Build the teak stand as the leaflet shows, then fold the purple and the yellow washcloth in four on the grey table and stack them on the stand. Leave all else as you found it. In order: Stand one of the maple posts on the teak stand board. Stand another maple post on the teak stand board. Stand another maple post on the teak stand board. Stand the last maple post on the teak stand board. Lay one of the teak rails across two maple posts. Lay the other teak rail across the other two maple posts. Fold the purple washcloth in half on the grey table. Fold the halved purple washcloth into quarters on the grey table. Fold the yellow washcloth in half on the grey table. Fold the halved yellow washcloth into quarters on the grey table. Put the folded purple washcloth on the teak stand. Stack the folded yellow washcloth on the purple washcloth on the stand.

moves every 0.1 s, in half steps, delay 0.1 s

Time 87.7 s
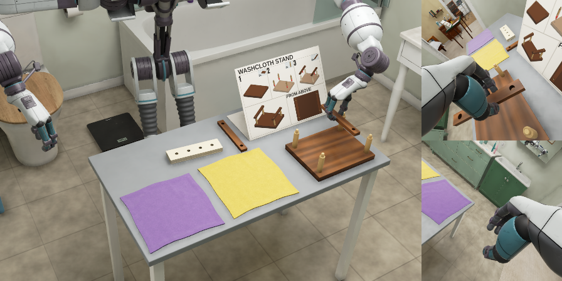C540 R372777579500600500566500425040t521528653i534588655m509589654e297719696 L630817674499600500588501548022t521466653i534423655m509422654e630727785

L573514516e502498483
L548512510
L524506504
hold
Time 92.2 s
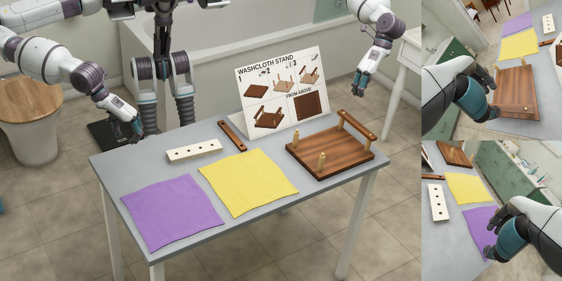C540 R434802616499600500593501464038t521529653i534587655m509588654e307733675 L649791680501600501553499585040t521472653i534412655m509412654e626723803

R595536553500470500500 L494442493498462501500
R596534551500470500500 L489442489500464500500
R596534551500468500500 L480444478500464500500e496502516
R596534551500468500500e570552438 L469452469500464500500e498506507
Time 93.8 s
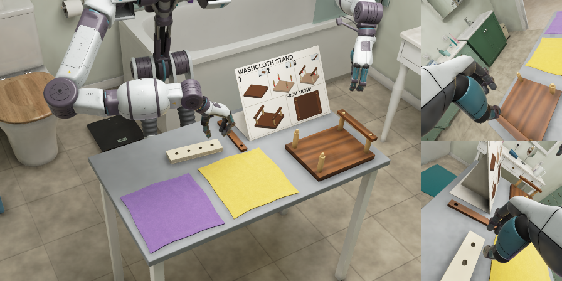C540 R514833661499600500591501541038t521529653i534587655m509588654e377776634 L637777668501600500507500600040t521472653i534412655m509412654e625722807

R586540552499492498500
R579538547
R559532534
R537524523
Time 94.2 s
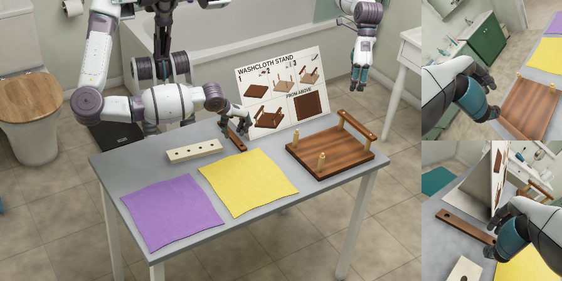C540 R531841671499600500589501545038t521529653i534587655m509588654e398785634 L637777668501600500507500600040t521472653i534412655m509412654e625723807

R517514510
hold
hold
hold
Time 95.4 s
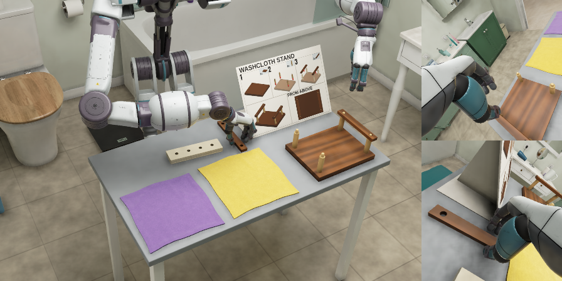C540 R535853674500600500589500546038t522529653i533587655m509588654e403792639 L637777668501600500507500600040t521472653i534412655m509412654e625723807

Rt500505500i500495500m500496500
hold
Ri500495500m500496500
Rt500506500i500495500m500496501
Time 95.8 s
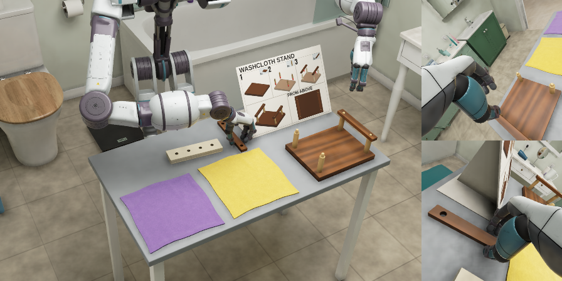C540 R535853674499600500589501546035t522529654i533583655m509584654e404792638 L637777668501600500507500600040t521472653i534412655m509412654e625722807

Ri500495500m500496501
Rt500507500i500494500m500495500
Rt500508500i500494500m500494500
Rt500509499i500494500m500494500
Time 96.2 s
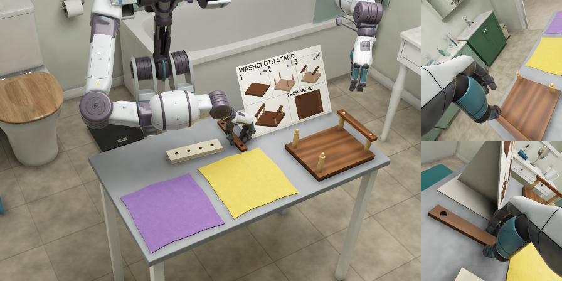C540 R535852674499600500589501546028t521530654i533577655m509579655e404792638 L637777669501600500507500600040t521472653i534412655m509412654e625723807

Rt500507499i500499500m500495500
Ri500498499m500499499
Rt501514497i499495498m500497498
Rt501521495i499492497m500494497
Rt502525494i499490497m500492497
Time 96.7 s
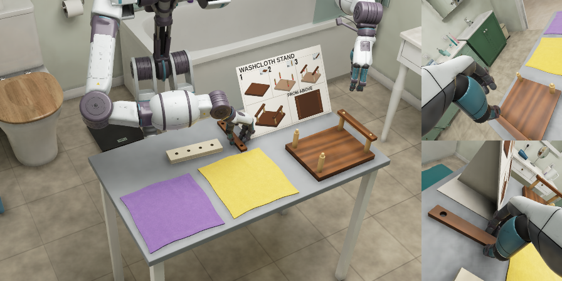C540 R535852674499600499589501546025t522530654i534575655m509576654e404792638 L637777669501600500507500600040t521472653i534412655m509412654e625723807

hold
Rm499493497
hold
hold
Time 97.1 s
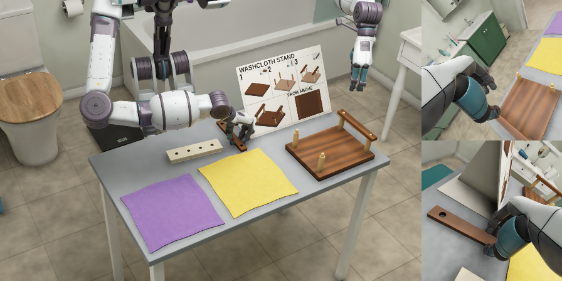C540 R535853674498600499589502546023t521531654i534574655m509575654e404791638 L637777669501600500507500600040t521472653i534412655m509412654e625723807

R500494500
R499476498e492488492
R496450486e488472485
R493432473e486462479
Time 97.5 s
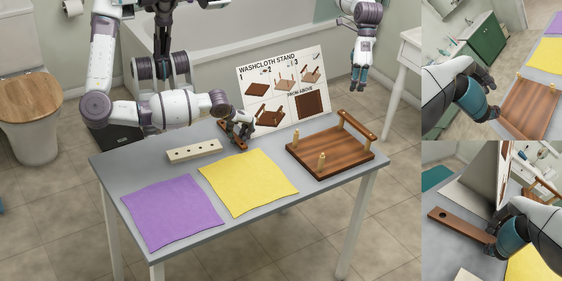C540 R535849674499600500589501546023t521533654i534575655m509576654e403791638 L637777668500600500507500600040t521472653i534412655m509412654e625723807

R495420458e491456473
R504418443e500452469
R519418433e515450469
R538424432e534452472
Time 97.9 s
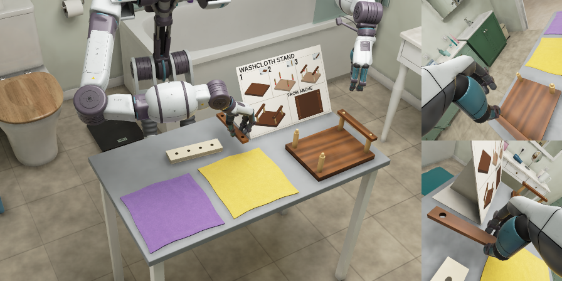C540 R535833664500600500589500546023t521533654i534575655m509576654e402782632 L637777668501600500507500600040t521472653i534412655m509412654e625722807

R557434435e554458477
R573444439500498500500e570464482
R585456444e582470489
R592468449e590476495
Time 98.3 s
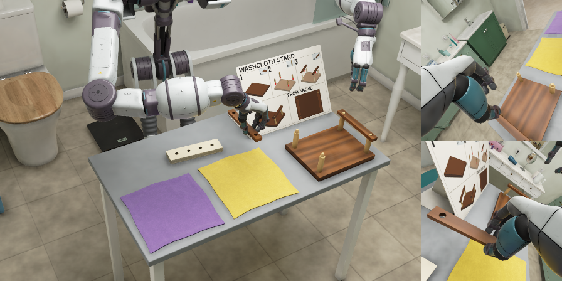C540 R547819650500600500588500547023t521533654i534575655m509576654e412773627 L637777668501600500507500600040t521472653i534412655m509412654e625722807

R598478455e598480501
R603488460e602482508
R607496467e605484515
R608504471498500499500e608486523
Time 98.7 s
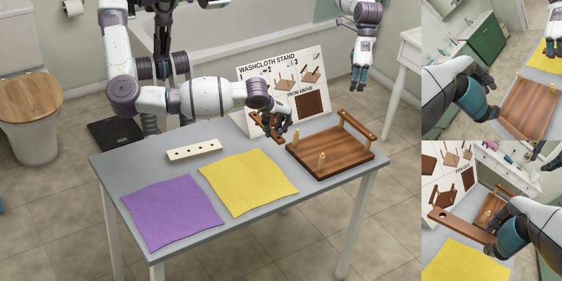C540 R568815641500600501588500547023t521533654i534575655m509576654e432768627 L637777668501600500507500600040t521472653i534412655m509412654e625723807

R608512478e610490531
R607516482498500499500e608474531
R602522487e604450526
R592526488e597450530
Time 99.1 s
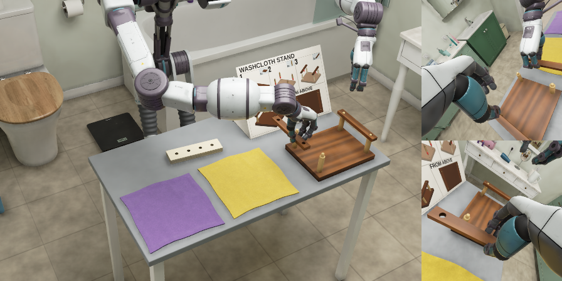C540 R590817637499600501588500547023t521533654i534575655m509576654e456764633 L637777668501600500507500600040t521472653i534412655m509412654e625722807

R568526490e573476532
R542522495e546498527
R518516499t503522494i497489497m499491497e520504513 L498500501
hold
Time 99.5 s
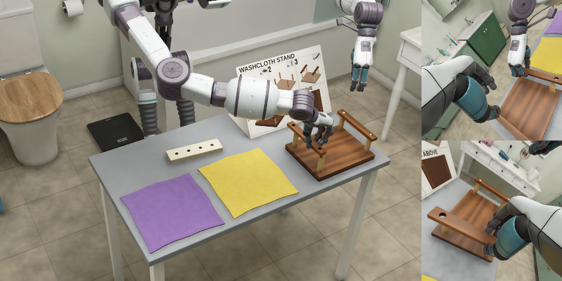C540 R603822635499600501588500547023t521533654i534575655m509576654e472758640 L637777669500600500507500600040t521472653i534412655m509412654e625722807

hold
hold
R500502500
hold
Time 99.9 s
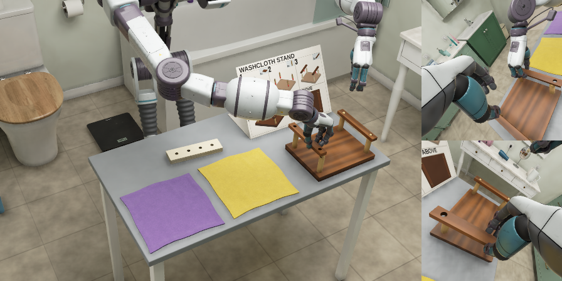C540 R603822635500600500588500547023t522533654i533576655m508576655e473758640 L637777668501600500507500600040t521472653i534412655m509412654e625722807

R502502499
hold
hold
hold
R502500499502498499500
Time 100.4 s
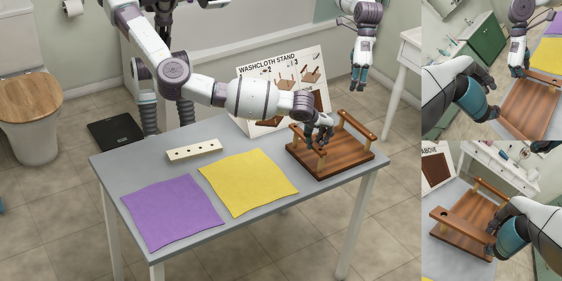C540 R603823635500600500588500547023t522533654i533576655m508576655e473758640 L637777668501600500507500600040t521472653i534412655m509412654e625722807

R508498498
R510496499502498501500e519486507
R512494499503498503500e522480506
R512494499504498501500e523482508
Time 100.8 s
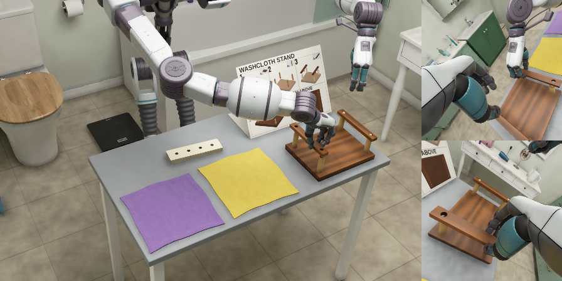C540 R605822635500600501588500548023t522533654i533576655m508576655e475758641 L637777668501600500507500600040t521472653i534412655m509412654e625722807

R510498499504498501500e519490509
R505498497
R501508502
R501510502
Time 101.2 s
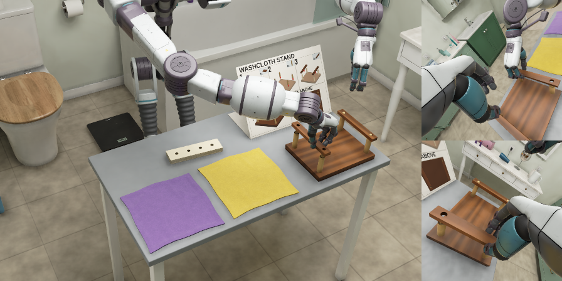C540 R607822635499600504587499549023t522533654i533576655m508576655e479755643 L637777669501600500507500600040t521472653i534412655m509412654e625722807

R500508500
R500510500
R500512500
R500512500
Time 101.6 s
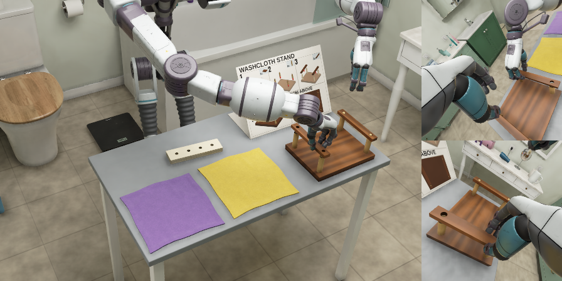C540 R607824635499600504587499549023t522533654i533576655m508576655e479756643 L637777668501600500507500600040t521472653i534412655m509412654e625722807

R500512500
R500512500
R500512500
R500512500
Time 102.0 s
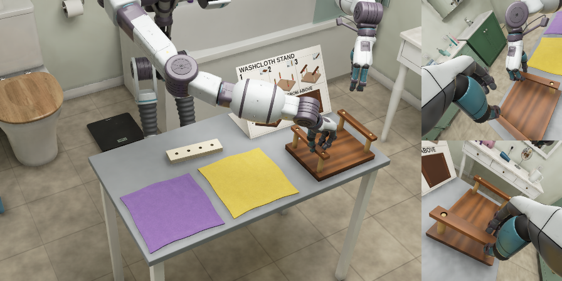C540 R607827635499600504587499549023t522533654i533576655m508576655e479758644 L637777668501600500507500600040t521472653i534412655m509412654e625722807

R500508500
R500504500
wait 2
R500500500
hold
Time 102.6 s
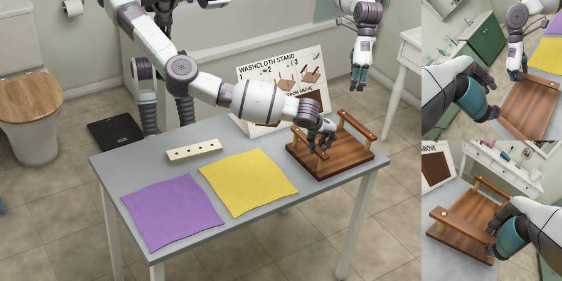C540 R607828635499600504587499549023t522533654i533576655m508576655e480758645 L637777669501600500507500600040t521472653i534412655m509412654e625722807

hold
hold
Rt501517496i499490497m500493497 Lt500502500i500498500m500498500
Rt500506499i500496499m500497499 Lt500505500i500495500m500495500
Rt500499500i500501500m500501500
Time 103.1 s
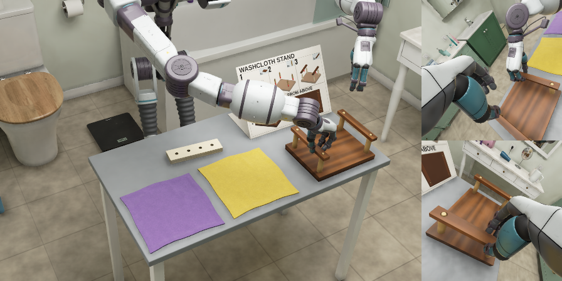C540 R607828635499600504587499549023t522533654i533576655m509576655e480758645 L637777668501600500507500600040t521472653i534412655m509412654e625722807

hold
Ri499501500m500501500
Rt500500499i500501500m500501500
Rt500498500i500503500m500503500
Rt500495499i500508499m500508499
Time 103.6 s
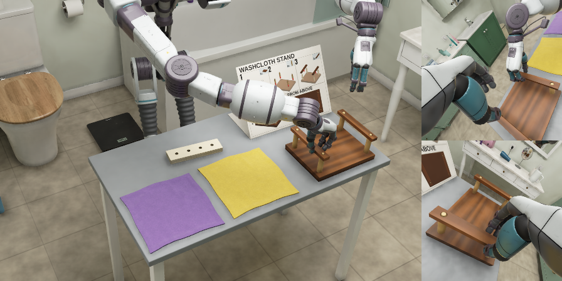C540 R607828635499600504587499549027t521531654i533578656m509578655e480758645 L637777668501600500507500600049t521477653i534407655m509407654e625722807

Rt500493499i500511499m500510499
Rt500494499i500511499m500510499
Rt500497500i500506500m500506500
Rt500501500
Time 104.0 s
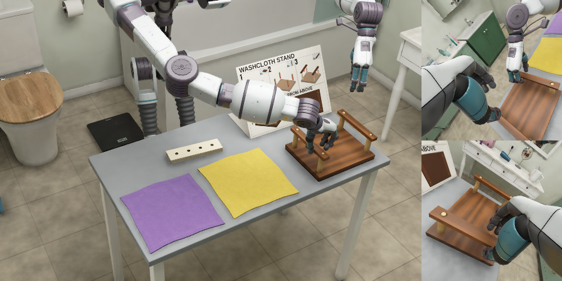C540 R607828635499600504587499549045t521524653i533589655m509589654e480758645 L637777668501600500507500600049t521477653i534407655m509407654e625722807

Rt500501500i500501500m500502500
R500488500t500499500i501503500m500503500
R499474498
R497466497
R495468497
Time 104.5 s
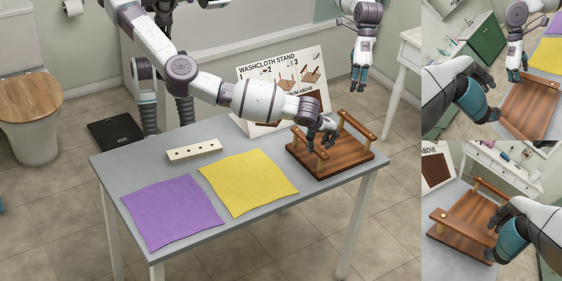C540 R607825635499600503587499549049t521524653i534593655m509593654e479757644 L637777668500600500507500600049t521477653i534407655m509407654e625722807

R481476493
R462484483 L498500499
R437494471502506499500e428500453 L485504491
R418496464502512499500e405500445 L470508481
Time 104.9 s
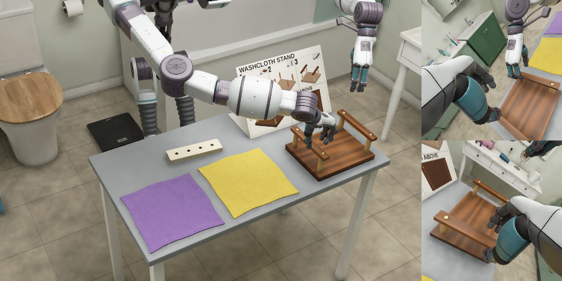C540 R603820633499600503587499549050t521523653i534593655m509593654e474756640 L637777669500600500507500600049t521477653i534407655m509407654e625722807

R404498457500518500500e388500443 L446520469500498500500
R399502456500522500500e383502448 L427532457500496500500
R399502454502526499500e382498455 L415540452502494499500
R401502456502528501500e384494462 L412542449500492500500
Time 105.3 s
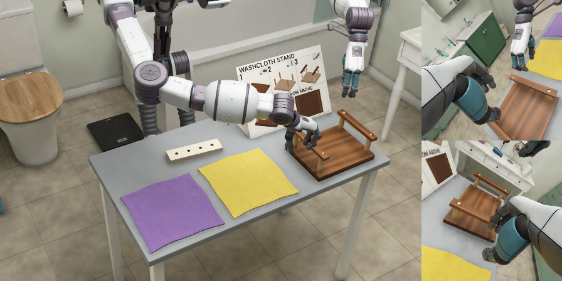C540 R584819625500600502592499538050t521523653i534593655m509593654e451755628 L627781663500600500506500600049t521477653i534407655m509407654e626722803

R401504456501530502500e386492468 L411546447500490500500
R402506458500532500500e386492475 L410550449500488500500
R401506456500534500500e388488482 L410546449500488500500
R399506456500536500500e391486488 L408544448500488500500
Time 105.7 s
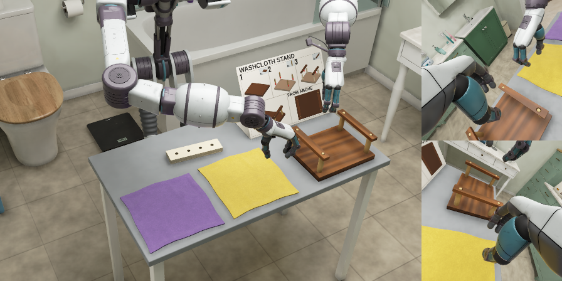C540 R563820616500600502599499517050t521523653i534593655m509593654e427754621 L608791652500600501499499600049t521477653i534407655m509407654e629723791

R402510458501536502500e397490494 L408548448500488500500
R404516457501536502500e402494499 L410550449499486498500
R406516459501536502500e408498504 L412546449498486499500
R407520461500538500500e411504509 L410548449498486501500
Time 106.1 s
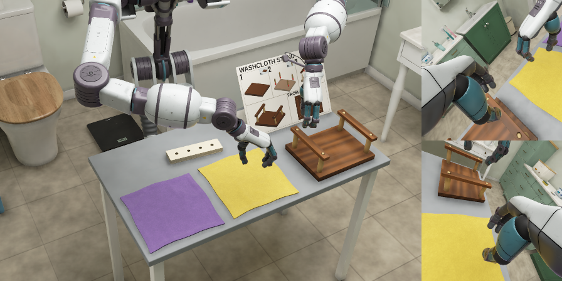C540 R543822607501600502600499491050t521523653i534593655m509593654e405752620 L589800642500600501489499599049t521477653i534407655m509407654e631725773

R409526462500538500500e417508514 L408546450500486500500
R411526462498536501500 L406542450499486498500
R411532462499536502500 L406542450499486498500
R409534462501538502500 L406544450500484500500
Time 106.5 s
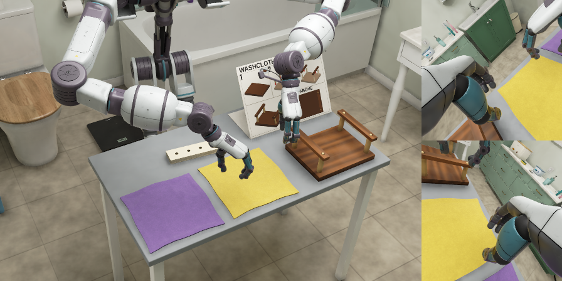C540 R523827598501600502593499464050t521523653i534593655m509593654e387753623 L569810631500600500479500598049t521477653i534407655m509407654e629730751

R409530460501538502500e430516525 L406542450500486500500e465536385
R406530459499536502500e432512524 L406544450499486498500e459536385
R406528459498534501500e435510528 L408544448499486498500e452540389
R404528457498534501500e437510529 L408548450499486498500e445544393
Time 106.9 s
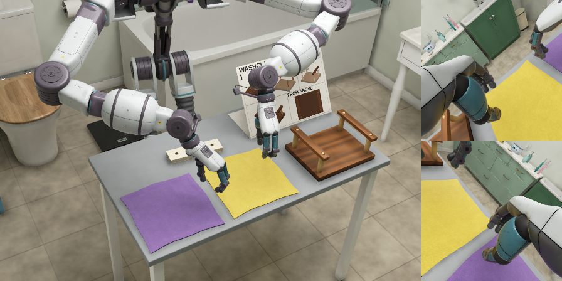C540 R504833590501600501580500440050t521523653i534593655m509593654e372757628 L550819621499600501469499595049t521477653i534407655m509407654e622738728

R404524457499534502500e439506529 L408546450499488498500e438544399
R404526459499532502500e443506528 L409548452499490498500e433546404
R404524459499528502500e446502529 L409550452500490500500e428546409
R404522457501526502500e448498528 L410548449498490501500e424544415
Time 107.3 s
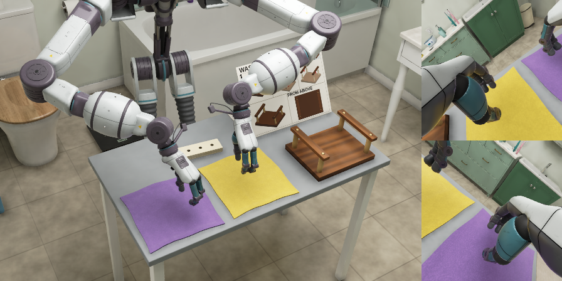C540 R484839581501600501563500422050t521523653i534593655m509593654e359758634 L530829611500600501460499592049t521477653i534407655m509407654e609747706

R403522455500522500500e449496528 L410550449498490499500e419546420
R404526457500518500500e453496527 L411552451499492498500e416546427
R409524460498512501500e457492524 L415550454e419542437
R417522462 L422546457e426536447
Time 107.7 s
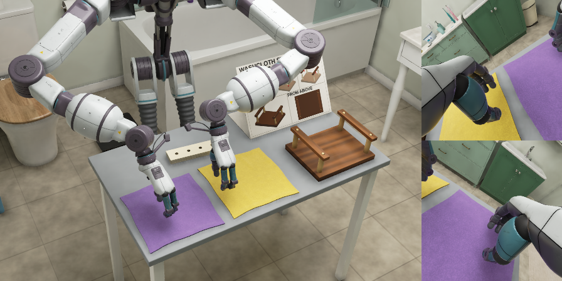C540 R463844572501600501550500413050t521523653i534593655m509593654e348758640 L511839600500600501453499588049t521477653i534407655m509407654e593757689

R435520474 L442540468e442530462
R456516481 L461530479498500501500e461520477
R481508491 L483516490
hold
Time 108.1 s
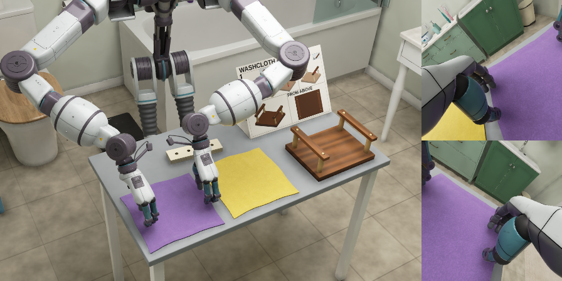C540 R449848566501600500548500412050t521523653i534593655m509593654e342756644 L498847593500600501453499588049t521477653i534407655m509407654e580763680

hold
hold
hold
hold
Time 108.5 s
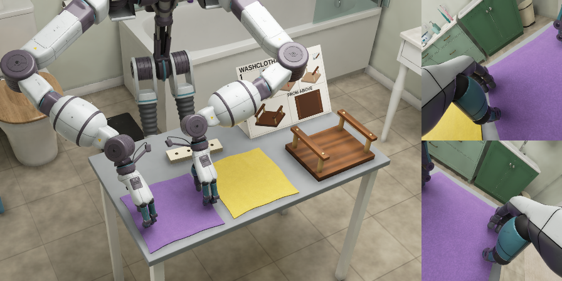C540 R449848566500600500548500412050t521523653i534593655m509593654e342756644 L497848593500600500453500588049t521477653i534407655m509407654e579763680

R498500501
R498498501
hold
hold
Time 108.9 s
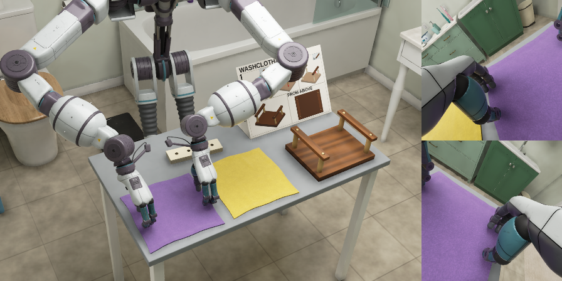C540 R448848566500600500548500412050t521523653i534593655m509593654e341756644 L497848593500600500453500588049t521477653i534407655m509407654e579763680

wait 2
R498502501501502502500 L499502498
R497508503502504501500 L499506498
R497520505 L499520498
R499530502 L500530500
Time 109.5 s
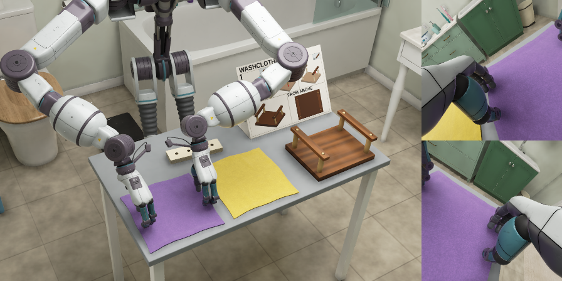C540 R448849566500600501547501412050t521523653i534593655m509593654e341756644 L497848593500600500453500588049t521477653i534407655m509407654e579763680

R500528500 L500528500
R500516500 L500518500
L500514500m500499501
R500514500i500501500m501501501 L500512500502500499500
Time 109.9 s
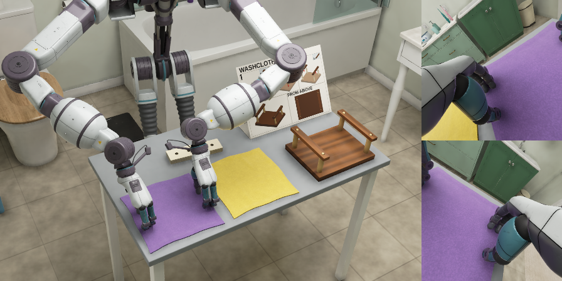C540 R448852566500600500546500411049t521523653i534593654m509593654e342758644 L497851593500600499453500588049t521477653i534407654m509407654e578765680

R500512500 L500510500
R500510500t501501500i500499500 Lt501498501m500500501
Rt501505500i500496500m500497500 L502508499t500495500i500504500m500504500
R500508500m500496500 Lm500505500
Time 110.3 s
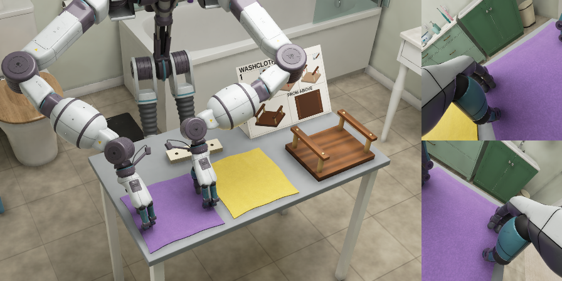C540 R448852566500600500546500411049t521523653i534593654m509593654e342758644 L497851593500600499453501588049t521477653i534407654m509407654e578766680

Ri500496500 L501506498t500495500i500505500m500505500
Rt500504500i500496500m500496500 Lt500495500i500505500m500505500
Ri500496500m500496501 L500506500m500505500
Rt500504500i500495500 Lt501496500i500505500m500505500
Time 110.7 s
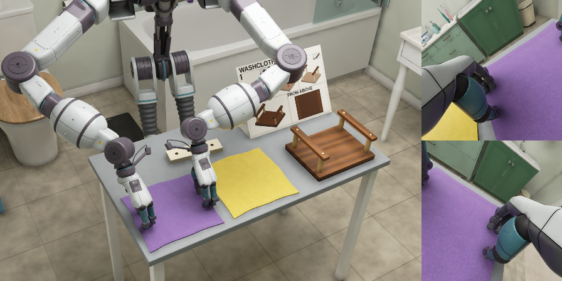C540 R448852566500600500546500411042t522527653i534590654m509589654e342758644 L497851592500600500453500588041t521473653i534411654m509412654e578766680

Rt500504500m500496500 Lt501495500i500505500m500505500
Rt500504500i500495500m500495500 Lm500505500
Rt500504500i499495500m500495500 Lt500495500i500505500m500505500
Rt500504500m500496500 Lt500495500i500505500m500505500
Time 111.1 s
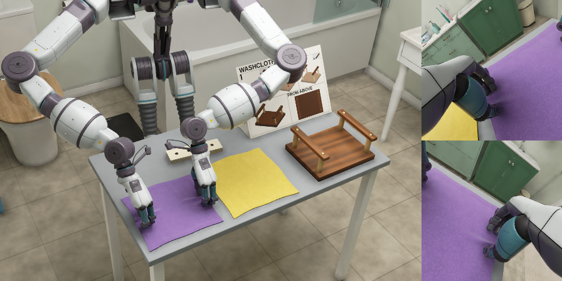C540 R448852566500600500546500411034t522530653i534585654m509584654e342758644 L497851593500600500453500588031t521469653i534416655m509418654e578766680

Rt500505500i500495500m500495500 L502508499t500495500i500505500m500505500
Ri500495500 Lt500494500i500505500m500505500
Rt500505500i500495500m500496500 Lt500494500i500505500m500505500
Rt500505500i500495500m500496500 Lt500494499i500505500m500505500
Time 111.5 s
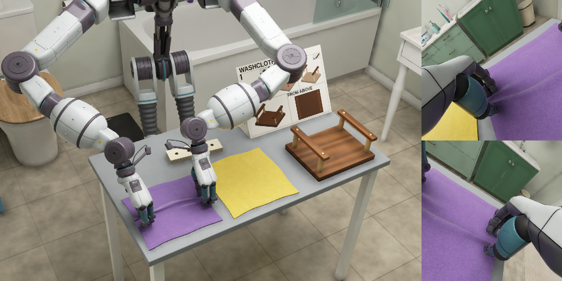C540 R448852566500600500546500411025t522535653i534580655m509579654e342758644 L497851593500600500453500588021t521465654i534421655m509424654e578766680

Rt500505500i500495500m500496500 Lt500493499i500505500m500505500
R500512500t500505500i500495500m500496501 Li500505500m500505500
Rt500505500i500494500m500496501 Lt500495500i500505500m500505500
R499510502t500506500i500494500m500495500 Lt500496500i500505500m500505500
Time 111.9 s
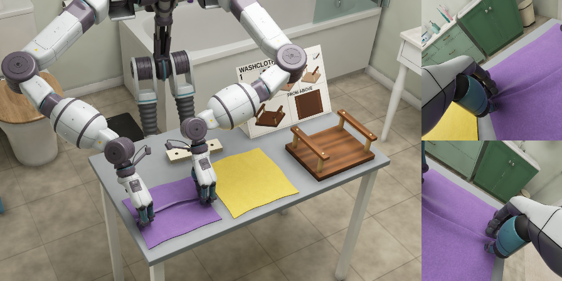C540 R448852566500600500546500411015t522539654i534575655m509574654e342758644 L497851592500600500453500588009t521458653i534427655m509429654e578766680

Rt500506500i500494500m500495500 L500510500t500495500i500506500m500505500
Rt500506500i500494500m500495500 Lt500494500i500506500m500506500
Rt500507499i500493499m500495500 L501510502t500498499i500507499m500501499
Ri499493499m500494500 L501510502i499507499
